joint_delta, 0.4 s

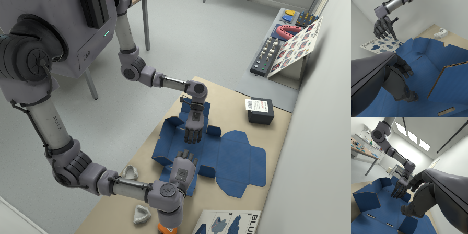R joints 7 15 94 89 -94 -80, 409 -137 169, -2 59 -81, -2 81 59, 48, tips 15 17 124, 23 80 125, 5 80 125, -14 78 122, -35 78 109. L joints 3 -5 87 50 -85 -87, 394 66 43, 3 -31 -95, -10 95 -31, 46, tips 10 -7 125, 22 -67 125, 5 -67 125, -13 -68 121, -33 -69 110. Torso joints 650. Base. Camera 479 -512 944, -16 59 -79, 96 29 3

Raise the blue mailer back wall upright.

R611397384298425490491t500505500i500493500m500494500r500494500l501495500 L561531539521410597496t505495499i500500500m500499500r500501500l500501500 B500500500
